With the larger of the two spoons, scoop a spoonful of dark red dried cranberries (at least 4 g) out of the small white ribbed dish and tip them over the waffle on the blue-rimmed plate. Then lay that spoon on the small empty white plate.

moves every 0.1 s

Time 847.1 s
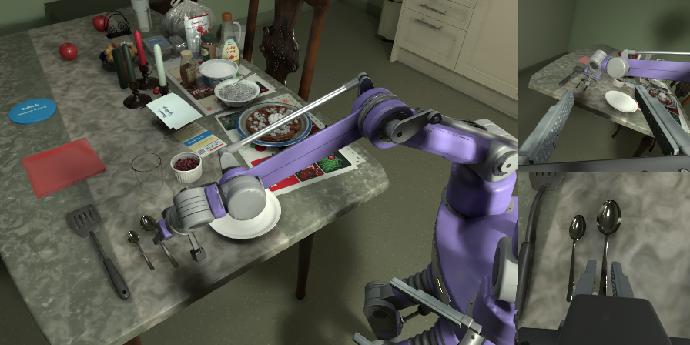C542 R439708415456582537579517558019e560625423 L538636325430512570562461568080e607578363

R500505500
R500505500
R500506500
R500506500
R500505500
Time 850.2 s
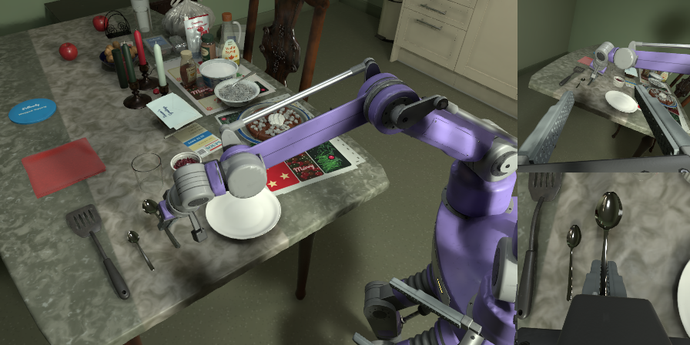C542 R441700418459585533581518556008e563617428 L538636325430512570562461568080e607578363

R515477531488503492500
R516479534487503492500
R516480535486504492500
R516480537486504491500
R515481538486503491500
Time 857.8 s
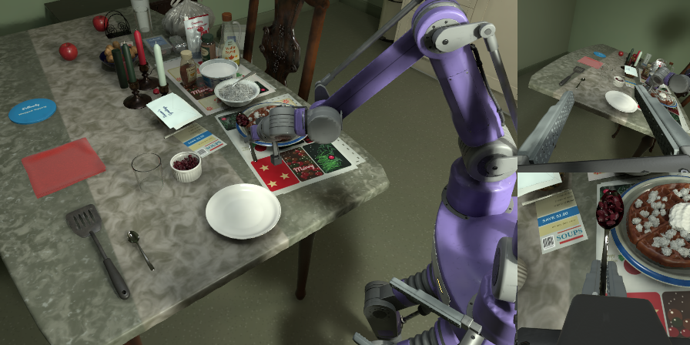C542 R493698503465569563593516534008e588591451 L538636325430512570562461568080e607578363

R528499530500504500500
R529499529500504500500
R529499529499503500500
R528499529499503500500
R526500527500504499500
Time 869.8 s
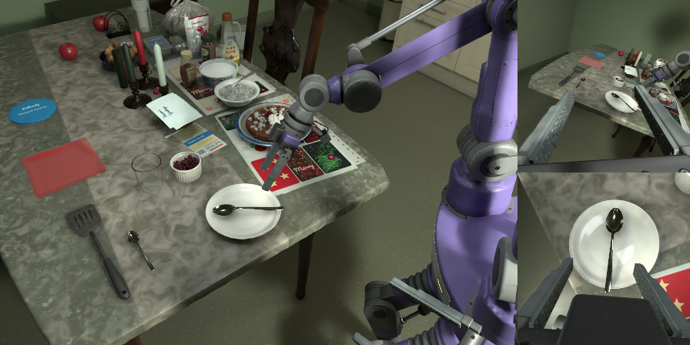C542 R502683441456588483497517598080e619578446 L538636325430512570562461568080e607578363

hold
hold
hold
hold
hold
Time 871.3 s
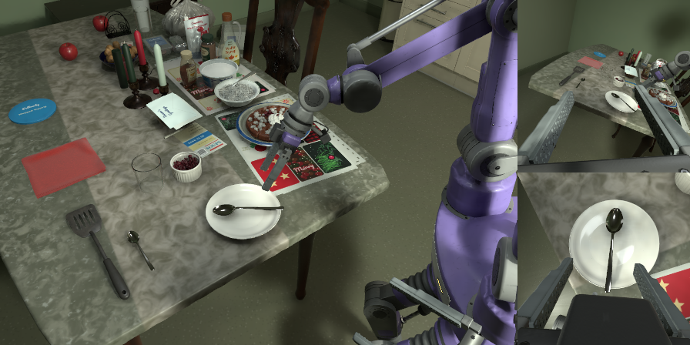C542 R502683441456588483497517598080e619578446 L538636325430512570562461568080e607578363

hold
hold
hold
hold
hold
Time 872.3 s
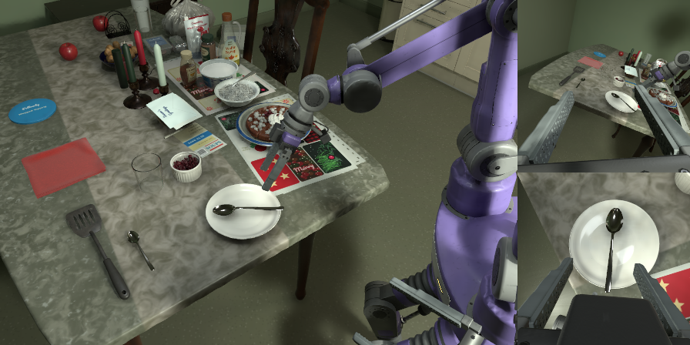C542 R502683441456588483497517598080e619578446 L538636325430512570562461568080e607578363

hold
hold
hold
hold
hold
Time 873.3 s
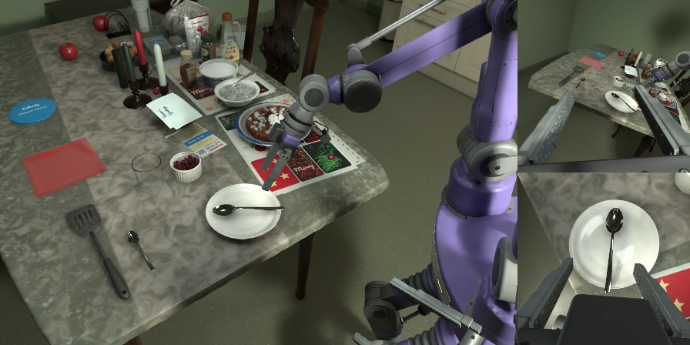C542 R502683441456588483497517598080e619578446 L538636325430512570562461568080e607578363

hold
hold
hold
hold
hold
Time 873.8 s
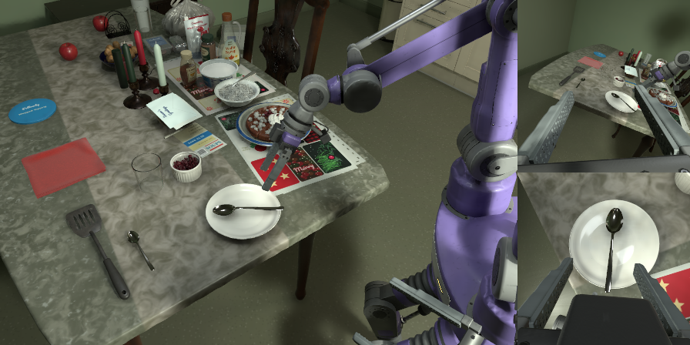C542 R502683441456588483497517598080e619578446 L538636325430512570562461568080e607578363

hold
hold
hold
hold
hold
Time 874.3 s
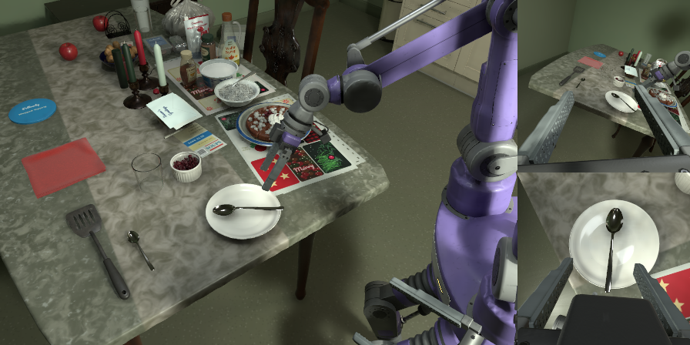C542 R502683441456588483497517598080e619578446 L538636325430512570562461568080e607578363

hold
hold
hold
hold
hold
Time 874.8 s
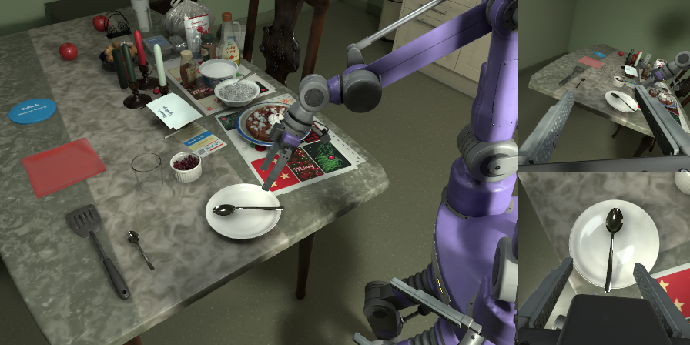C542 R502683441456588483497517598080e619578446 L538636325430512570562461568080e607578363

hold
hold
hold
hold
hold
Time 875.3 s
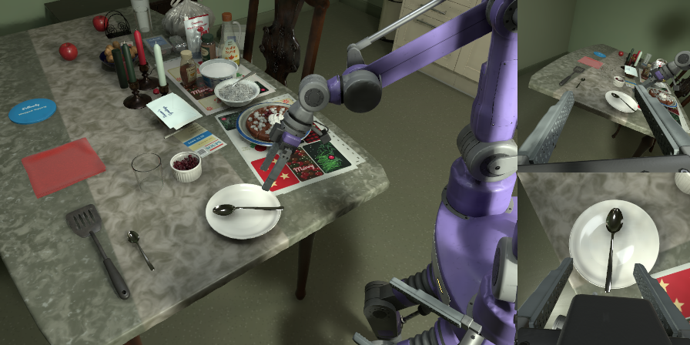C542 R502683441456588483497517598080e619578446 L538636325430512570562461568080e607578363

hold
hold
hold
hold
hold
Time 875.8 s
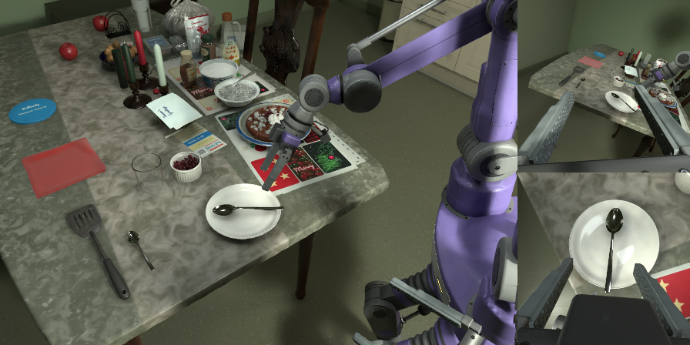C542 R502683441456588483497517598080e619578446 L538636325430512570562461568080e607578363

hold
hold
hold
hold
hold
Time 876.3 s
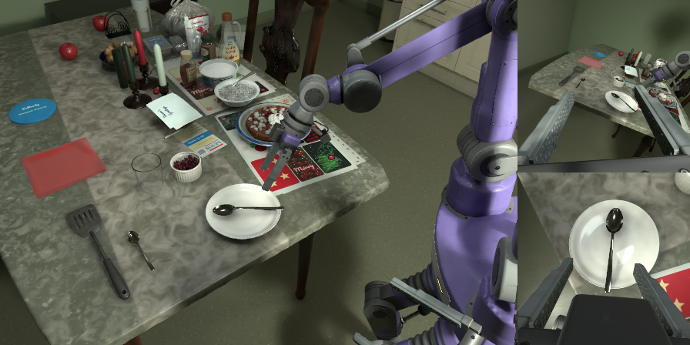C542 R502683441456588483497517598080e619578446 L538636325430512570562461568080e607578363

done
